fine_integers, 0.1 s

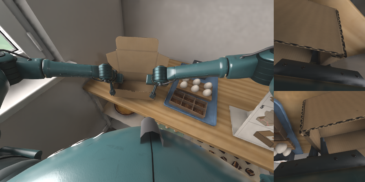R 544 -60 914, 57 -2 -82, 3 100 0, 9. L 556 180 897, 57 -1 -82, 3 100 0, 9. Base. Head 6 50. Camera 106 8 1356, 64 7 -77, 10 -99 0
54410,-5972,91410,357,25335,-146,855,55603,17995,89680,316,25379,-102,885,0,0,0,1033,8743

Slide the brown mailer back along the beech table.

56119,-7466,90382,56,25303,82,463,56680,16144,88460,-19,25337,20,0,-28,-7,-4,1042,8740
